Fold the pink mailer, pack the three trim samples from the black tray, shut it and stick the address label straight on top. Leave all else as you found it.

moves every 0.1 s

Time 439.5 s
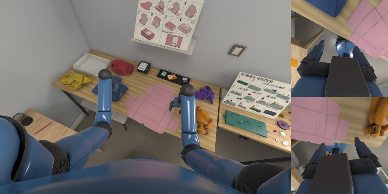C556 R556687347500600500600500491094e555654271 L440686374500600500600500491094e445647297

R500500500500500500460 L500500500500500500460
R490501504502500500460 L509502494500500500460
R475503511506500499460 L523506486500500500460
R463506516509500499500 L535509479
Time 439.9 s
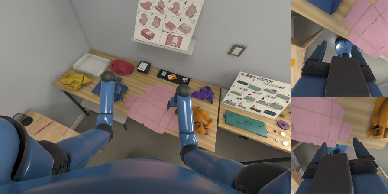C556 R549688350501600506600499491077e553654271 L447687370500600500600500491074e446649294

R456507519511500499460 L541510475500500500460
R459505517511500500460 L538510477500500500460
R468503513508500500460 L529508482500500500460
R480503509505500500460 L518505489500500499462
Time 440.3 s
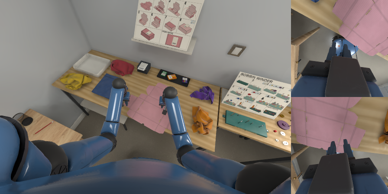C556 R533691357502598519600499491020e549654271 L462691362499600500600501491017e451652285

R490501505503500500500 L509503495
R496500502 L504501499
hold
hold
hold
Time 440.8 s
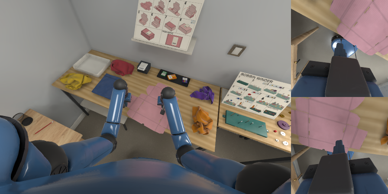C556 R532691358502598520600500491000e548654271 L463692361500600500600500491000e451653284

hold
B500501499
B504507492
B510517480
B516529467
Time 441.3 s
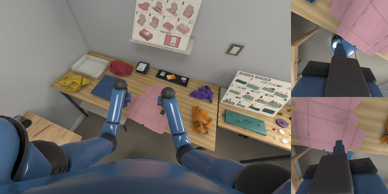C556 R531691359502598521600500491000e547654272 L462691361500600501600500491000e450653285

R497501503500500500500 B521538456
B526546447
R497501502 L497501502 B530551441
B532553438
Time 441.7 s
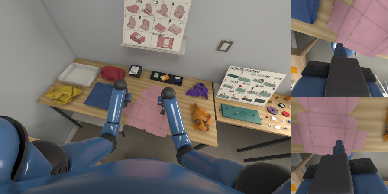C556 R532691358502598521600500491000e549654271 L463692361500600500600500491000e452653284

B532552437
B530549440
B526544447
B521537455
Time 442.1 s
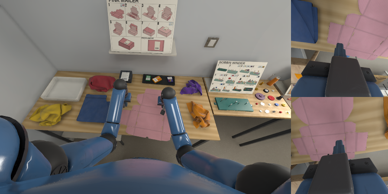C556 R532691358502598520600500491000e549654270 L463692360500600500600500491000e452653283

B516529466
B510518479
hold
hold
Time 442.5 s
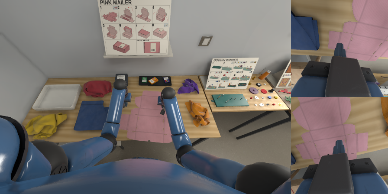C556 R533691357502598520600500491000e550654269 L464692360501600500600499491000e453653283

R503500498 L503499498 B500500500
R502507498 L502506499
R499515500 L499515501
R498521502 L498522501
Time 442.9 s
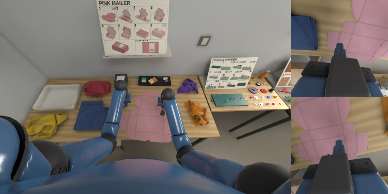C556 R532694358502598521600500491000e548654270 L463695361500600500600500491000e451653284

R499522501 L499522500
R500517499 L501517499
R501511499 L502510499
R501506499 L501506499
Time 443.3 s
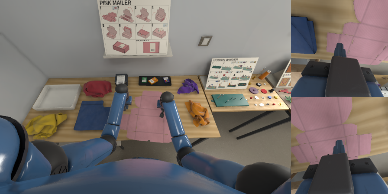C556 R532702358502598520600500491000e549654268 L463703361500600500600500491000e451653282

R501504500 L500504500
hold
hold
hold
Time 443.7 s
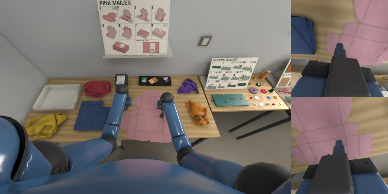C556 R532703358502598521600500491000e549654268 L463704361500600500600500491000e451653282

hold
hold
L500500499
L500500499
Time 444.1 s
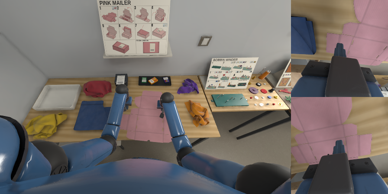C556 R532703358502598521600500491000e549654268 L463704361500600500600500491000e451653282

R500499499 L500500499
hold
hold
R500500500
hold
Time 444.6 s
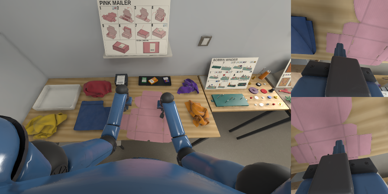C556 R532703358502598521600500491000e549655268 L463704361500600500600500491000e451653282

R497506502 L500506502
R494518505 L499517506
R491529507 L499527509
R488536509 L499534511
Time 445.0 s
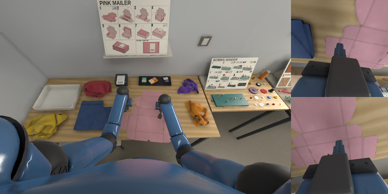C556 R530710360502598520600500491000e548654270 L463711363500600500600500491000e451653284

R488539510 L499536512
R489539510 L499536512
R492535508 L498532510501501501500
R496528506 L497526505
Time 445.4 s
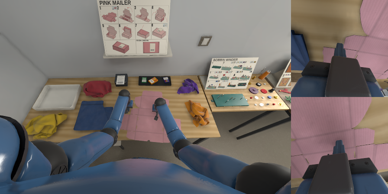C556 R525727364502598520600500491000e545651277 L463726368500600500600500490000e452650290

R499520503 L498519502
R500512501 L501515500
R500506500 L505510500
L510505499
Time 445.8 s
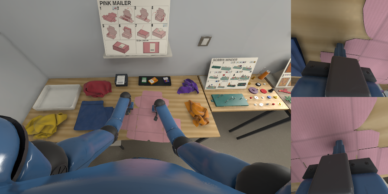C556 R525733366502598521600500491000e544650281 L464734369499600501600501490000e453649294

L510499500500500498500
L505495501499500495500
L504490501499500491500
L505486500499500487500
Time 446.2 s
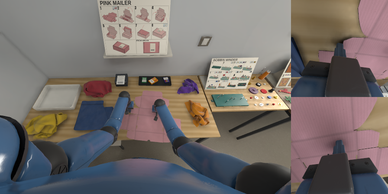C556 R525733365502598521600500491000e545650280 L466731369508600500599492490000e452649293

L507485500498500484500
L509486500498500483500
L511488499498500484500
L512491499498500485500
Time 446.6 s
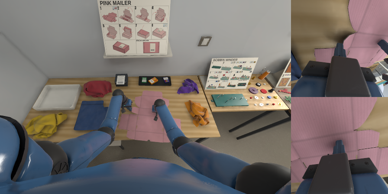C556 R525733366502598521600500491000e545650281 L469724368531595497595469491000e449650293

L514495499499500487500
L518500498499500491500
L523501498
L527502497499500500500
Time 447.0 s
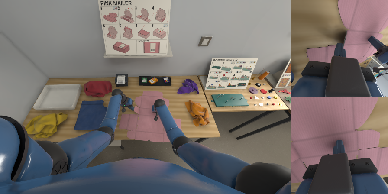C556 R526733366502598521600499491000e545650281 L476723368540591497591459491000e449650293

L529503497500500505500
L526498500501500509500
L525502498501500511500
L523509498501500511500
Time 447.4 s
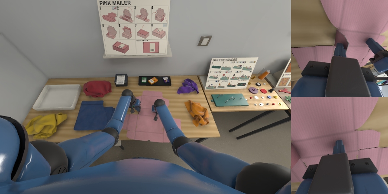C556 R525733365502598521600500491000e544650281 L486723366527596498596473491000e454650292

L519514499501500510500
L515516500501500509500
L510516500501500507500
L506514500500500505500
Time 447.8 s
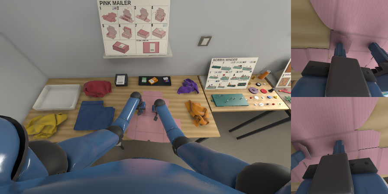C556 R525733365502598521600500491000e544650280 L492730366515599499598485490000e459648294

L503509500
hold
hold
L500501501
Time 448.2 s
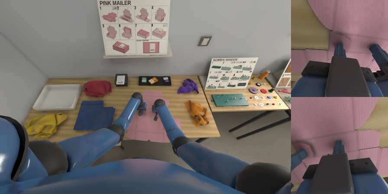C556 R525733365502598521600500491000e544650281 L493732366514599499599486491000e461647295

hold
hold
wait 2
L499501503
hold
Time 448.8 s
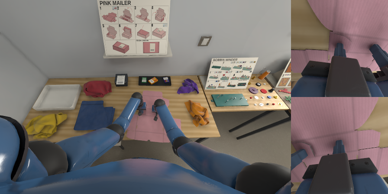C556 R525733365502598521600500491000e544650281 L492732366514599499599486490000e461647295

L500501503
hold
hold
R504500497495500503500 L500503501
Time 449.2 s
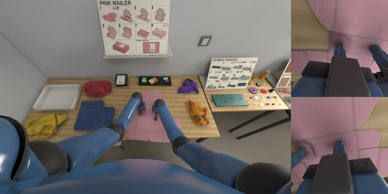C556 R525733365501598520600501491000e544650281 L492732366514599499599486490000e461647296

R509495495490500506500 L500505501
R520489495488500506500
R531487494488500504500 L500505500
R541491494492500501500
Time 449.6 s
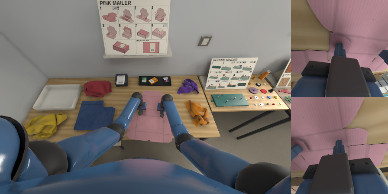C556 R535728362494600503599506490000e548649284 L493732367514599499599486490000e461647296

R547495495496500498500
R550499495498500497500
R549501496499500496500
R538507497
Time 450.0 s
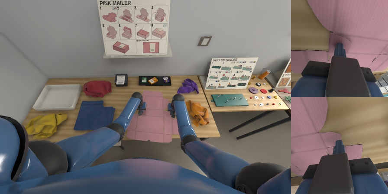C556 R556728360498600501599502490000e555650282 L492732367514599499599486490000e461647296

R524513499499500498500
R509516500
R499514502
R492508502
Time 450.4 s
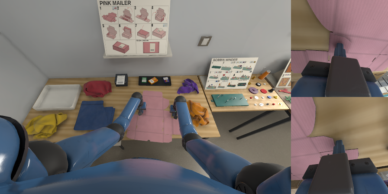C556 R559734360499600500600501490000e556649284 L492732367514599499599486490000e461647296

R490502502
R493497501501500502500
R496492501501500506500
R495488501501500512500
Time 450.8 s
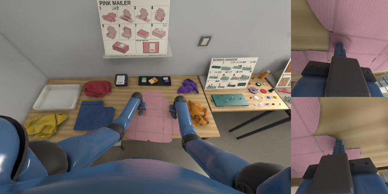C556 R557731360494600501599506490000e556649284 L492732367514599499599486490000e460647296

R494486501501500515500
R492486502502500516500 L501505500500500500500
R490487502502500517500
R489490502501500516500
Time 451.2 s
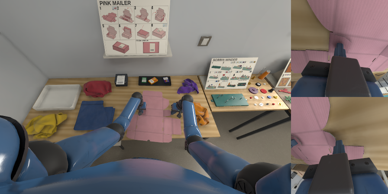C556 R555726360473596504596527490000e560650282 L492732367513599499599487490000e461647297

R488494502501500514500
R483498502501500511500
R479501502500500507500
R475501502499499502500
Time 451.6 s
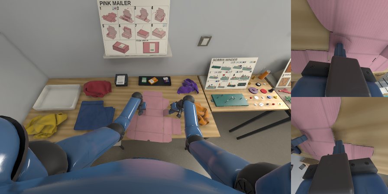C556 R548724361458591504590542491000e560650282 L492732367513599499599487490000e461647297

R477496504500500497500
R476497504500500493500
R475500503499500490500
R476506503499500489500
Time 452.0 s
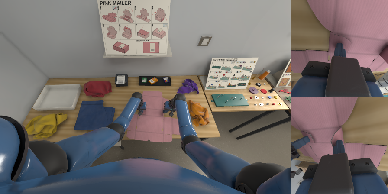C556 R539723362468595504594532491000e556650282 L492732367513599499599486490000e461647297

R478511503499500489500
R483516503498500490500
R488517503499500492500
R493515502500500494500
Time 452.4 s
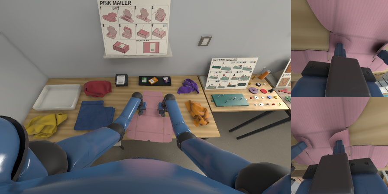C556 R531729362483598502598517491000e550648285 L493732367514599499599486490000e461647296

R496511501500500497500
R498506501
R500503500
hold
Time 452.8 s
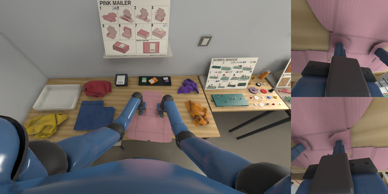C556 R530732362485599502598515491000e549648287 L492732367513599499599487490000e461647296

hold
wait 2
R500501502
R500502503
hold
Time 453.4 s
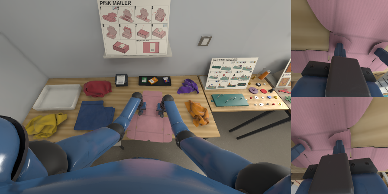C556 R530732363485599502598515491000e549647287 L492732367513599499599487490000e461647296

hold
L498493493500500502500
R500499500500500499500 L495483485500500504500
R499491492500500498500 L489483473501501505500
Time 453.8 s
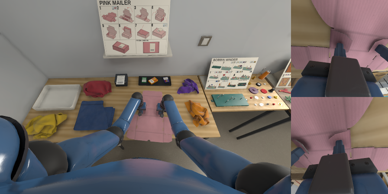C556 R530732362486599502599514490000e549647286 L491728363511599499599489490000e460649290

R497483481500500497500 L482490462501501504500
R493485467500500497500 L473495459500500503500
R489491458501500498500 L466497462500500503500
R489497455503501498500 L463499466500500504500
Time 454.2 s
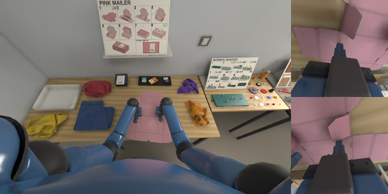C556 R527726350490599503599511491000e549654272 L480725348505600500599495490000e453656272

R489499456505501497500 L462500469500500504500
R490501456506500495500 L464501469500500503500
R491502456508500495500 L466502466500500503500
R492504456509501495500 L472504461
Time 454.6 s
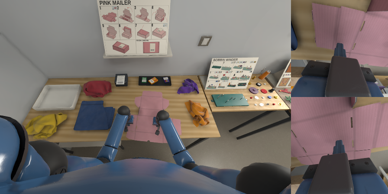C556 R523726333495599511599506490000e553658249 L466725335501600500599499490000e447658255

R492507459508501495500 L479506460
R495514472505500497500 L486511470
R498519486502500499500 L491516483
R499517495 L497518494
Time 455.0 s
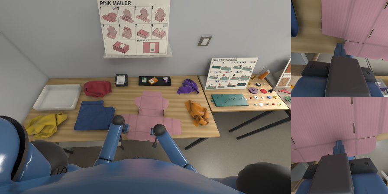C556 R521731319502598521599501490000e558658239 L458730321500600501599500490000e445657243

R499511500 L503515500
R500507501 L508508500
L510502499
L507497500500500497500
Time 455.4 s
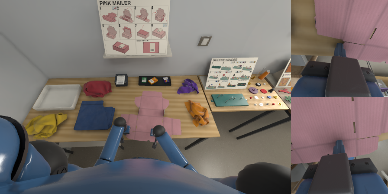C556 R521733319502598521599501490000e558658239 L460734320499600501599501490000e445657244

L504492501499500493500
L505488501498500489500
L506486500498500485500
L509485500498500483500
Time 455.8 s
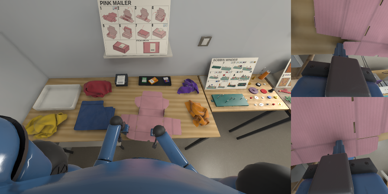C556 R521733318502598521599500490000e558658239 L461729320514599499598486490000e446657243

L510487500498500484500
L512490500499500484500
L513493500499500485500
L517497499499500489500
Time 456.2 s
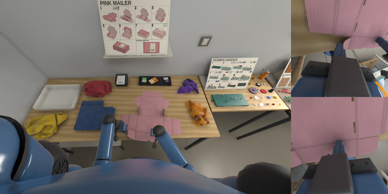C556 R521733319502598521599500490000e558658239 L464724320534594497594466491000e448657243

L520499499499500494500
L521498499499500499500
L521496499500500503500
L522496499501500507500
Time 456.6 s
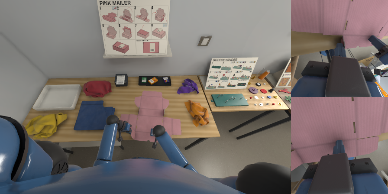C556 R521733318502598521599501490000e558658239 L472724319539592496591461491000e446657242

L524500498501500509500
L524506498501500510500
L522511499501500511500
L517515500501500510500
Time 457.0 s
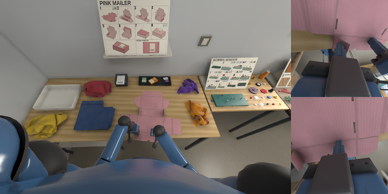C556 R521733319502598521599501490000e558658239 L484725318523597499597477491000e443657244

L512516500500501508500
L507515500500500506500
L504512501500500503500
L502507501
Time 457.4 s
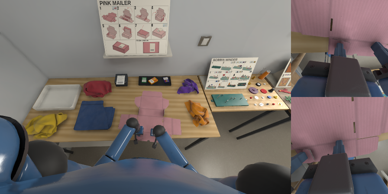C556 R521733318502598521599501490000e558658239 L487732317513599499599487490000e444658248

hold
hold
R503502496495499503500 L500503501
R507497491490499505500 L500505501
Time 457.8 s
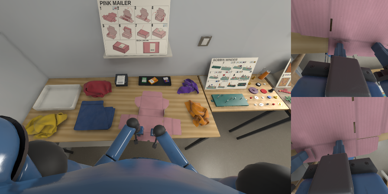C556 R521733318500598518600502490000e558658239 L488732317514599499599486490000e444658249

R518491487488499505500 L500506501
R529487487488499505500
R540490489492500502500
R547495493496500498500
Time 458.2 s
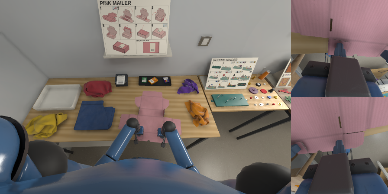C556 R533728312494600502599507491000e557657235 L488732317514599499599486490000e444658249

R551499495498500496500
R550501496499500496500
R538507498499500496500
R524513499
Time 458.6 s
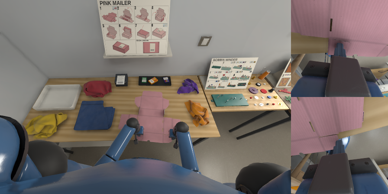C556 R553729310498600500600502490000e554657231 L488732317514599499599486490000e444658249

R511515501500500498500
R500513501
R493508502
R490502502500500500500
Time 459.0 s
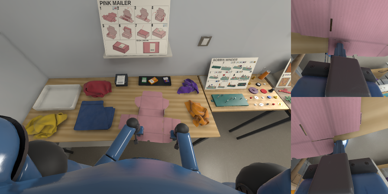C556 R555734310500600500600500491000e554657232 L488732317514599499599486490000e444658249

R492498502500500503500
R496493502501500507500
R496488502501500511500
R495486502501500515500
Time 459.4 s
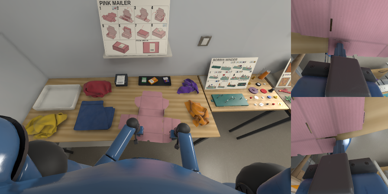C556 R552732310493600501599507490000e553657231 L487732317513599499599486490000e444658249

R492486502501500517500
R490487502502500516500
R489489502502500515500
R487493502501500515500
